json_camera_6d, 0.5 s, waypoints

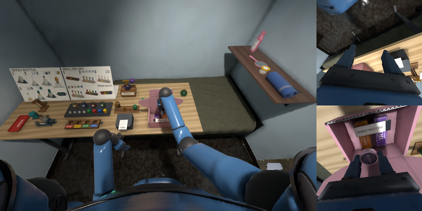R 40 27 885, -1 44 90, -100 3 -2, 46. L -217 240 725, 16 43 89, -79 -49 38, 70. Base. Head -2 52. Camera 854, 0 -61 -79
{"right": {"position": [0.040, 0.027, 0.885], "rotation": [0.039, 0.899, -0.436, -0.999, 0.033, -0.022], "gripper": 0.046}, "left": {"position": [-0.217, 0.240, 0.725], "rotation": [-0.599, 0.757, -0.261, -0.785, -0.490, 0.378], "gripper": 0.070}, "base": [0.000, 0.000, 0.000], "head": [-0.029, 0.914]}

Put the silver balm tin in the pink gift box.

{"right": {"position": [0.024, 0.071, 0.948], "rotation": [0.039, 0.901, -0.432, -0.999, 0.030, -0.028], "gripper": 0.036}, "left": {"position": [-0.217, 0.240, 0.725], "rotation": [-0.599, 0.758, -0.260, -0.785, -0.490, 0.378], "gripper": 0.070}, "base": [0.000, 0.000, 0.000], "head": [-0.030, 0.914]}
